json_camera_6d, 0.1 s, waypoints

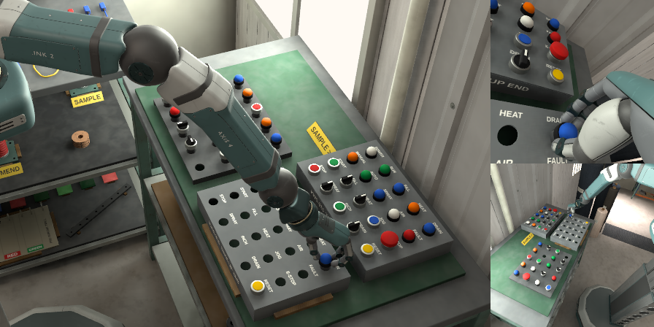R 170 194 1463, -3 69 72, 98 14 -10, 22, tips 15 27 124, 21 63 126, 4 65 125. Camera 1276, 2 -69 -72
{"arm": {"position": [0.170, 0.194, 1.463], "rotation": [0.174, -0.709, 0.683, 0.984, 0.145, -0.101], "gripper": 0.022, "thumb": [0.015, 0.027, 0.124], "index": [0.021, 0.063, 0.126], "middle": [0.004, 0.065, 0.125]}}

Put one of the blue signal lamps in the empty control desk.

{"arm": {"position": [0.169, 0.200, 1.468], "rotation": [0.174, -0.709, 0.683, 0.984, 0.144, -0.102], "gripper": 0.007, "thumb": [0.016, 0.036, 0.122], "index": [0.020, 0.056, 0.124], "middle": [0.004, 0.062, 0.124]}}
